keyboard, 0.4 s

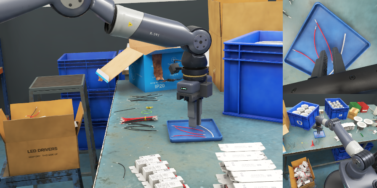R 130 376 1076, -1 100 0, 60 0 80, 14. Camera 403, -1 26 97, 100 4 0

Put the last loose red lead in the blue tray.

> a12 r59 s3 z36
